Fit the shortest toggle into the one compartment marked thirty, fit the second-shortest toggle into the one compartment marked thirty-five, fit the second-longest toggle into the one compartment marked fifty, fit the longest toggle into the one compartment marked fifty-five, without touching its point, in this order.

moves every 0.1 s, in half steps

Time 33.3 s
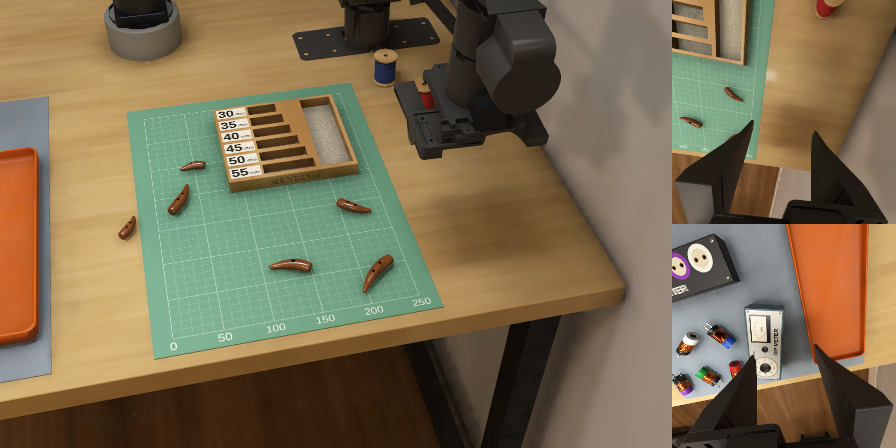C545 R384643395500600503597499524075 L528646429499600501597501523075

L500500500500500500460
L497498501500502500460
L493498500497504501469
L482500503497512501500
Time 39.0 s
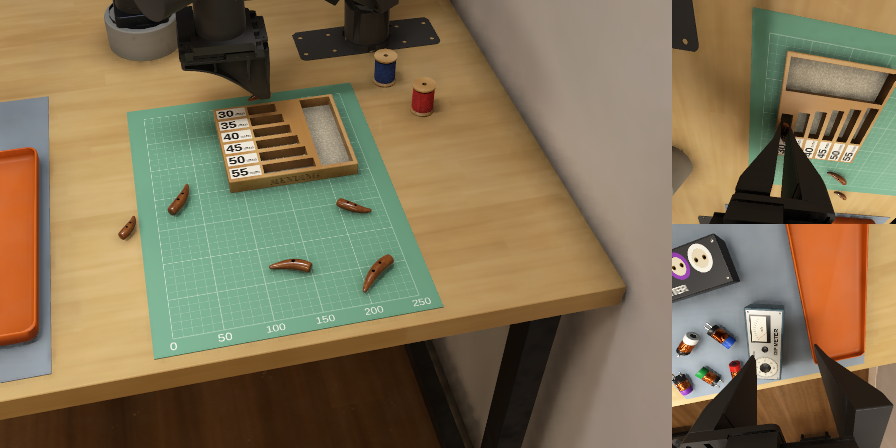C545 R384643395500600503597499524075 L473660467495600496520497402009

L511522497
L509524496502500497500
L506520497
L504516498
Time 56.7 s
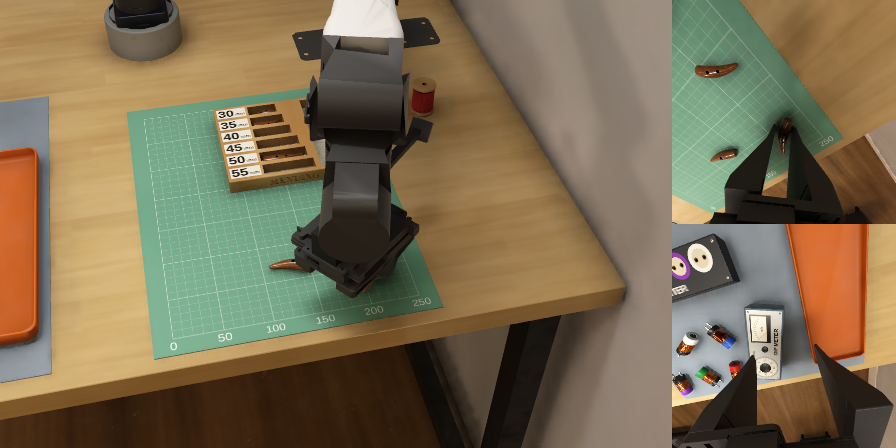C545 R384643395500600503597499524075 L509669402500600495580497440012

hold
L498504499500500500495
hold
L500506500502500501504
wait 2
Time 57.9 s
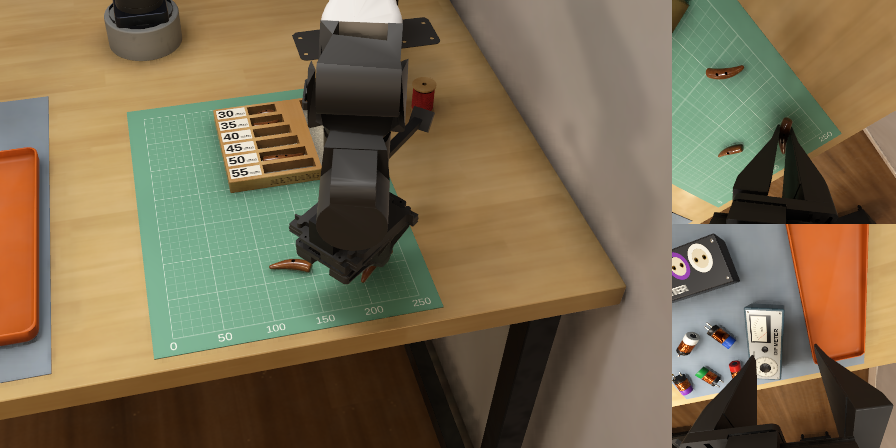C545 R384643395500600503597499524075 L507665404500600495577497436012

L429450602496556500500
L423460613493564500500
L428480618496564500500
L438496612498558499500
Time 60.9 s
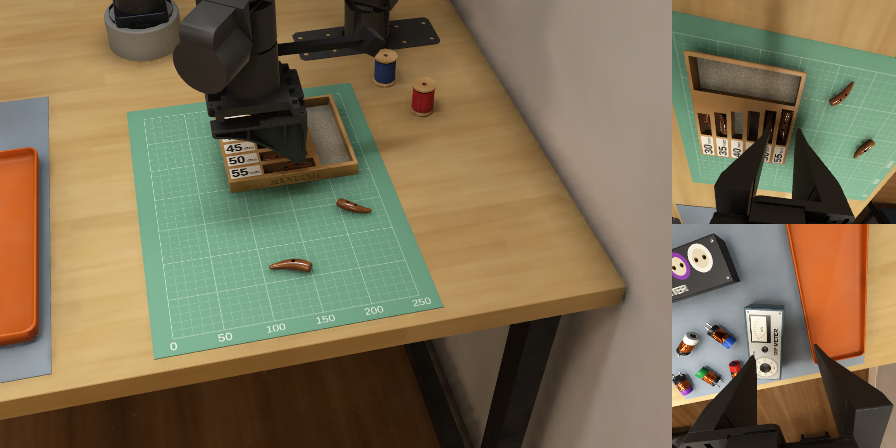C545 R384643395500600503597499524075 L485658440498600495522495403044

L500410496495500501531
L502420497
L501438498497500501500
L500458500
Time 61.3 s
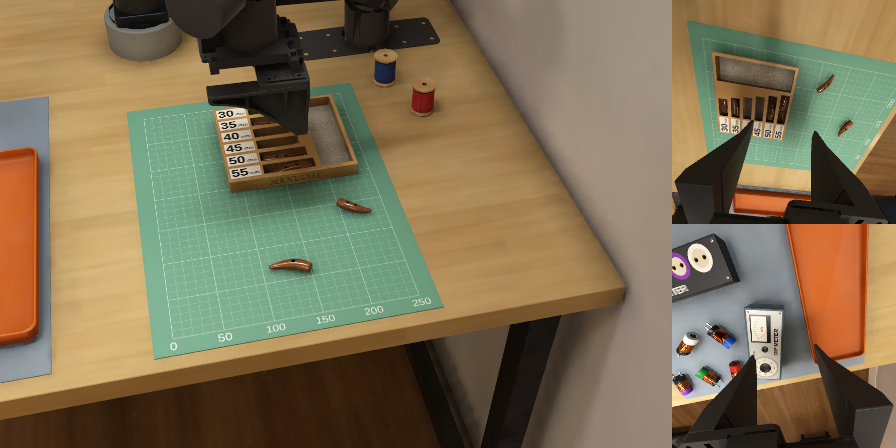C545 R384643395500600503597499524075 L486644439498600494522494403075

hold
hold
hold
hold
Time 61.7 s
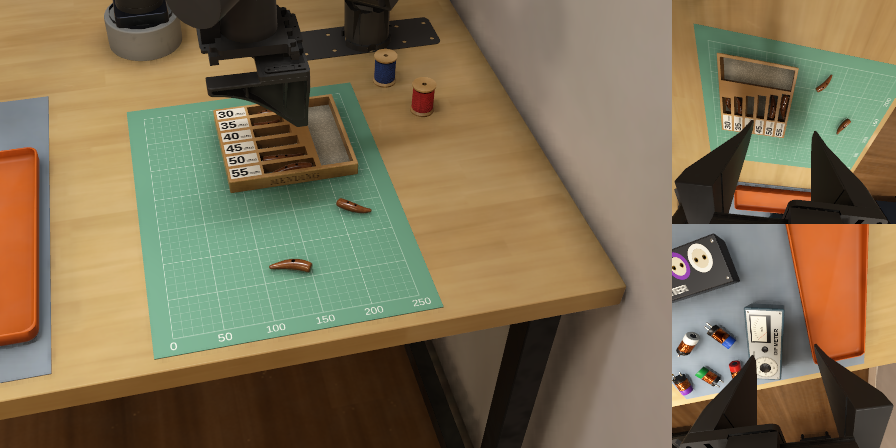C545 R384643395500600503597499524075 L486642439498600494522495403075

hold
hold
hold
hold
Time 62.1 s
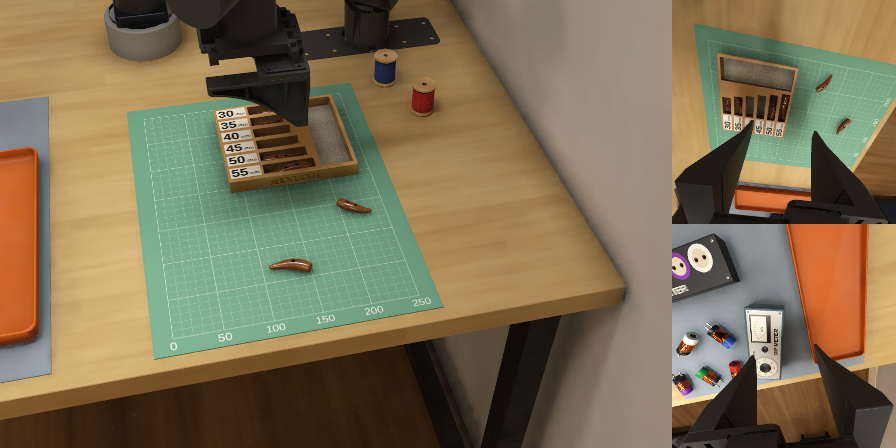C545 R384643395500600503597499524075 L486642439498600494522495403075

hold
hold
hold
hold
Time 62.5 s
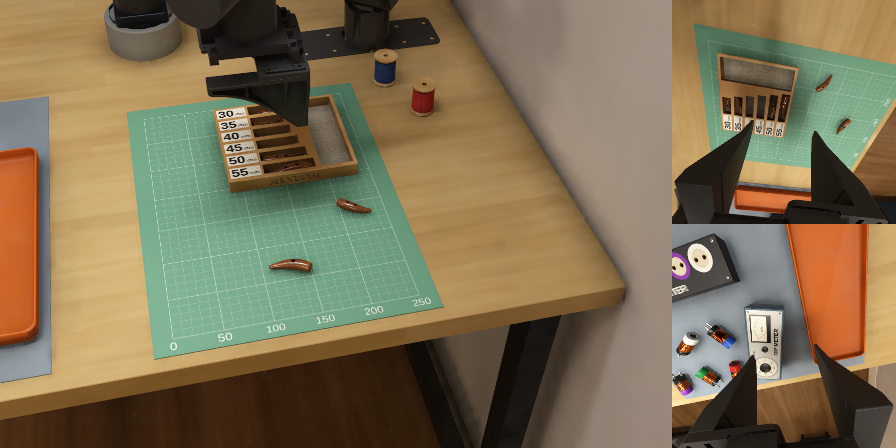C545 R384643395500600503597499524075 L486642439498600494522495403075

done
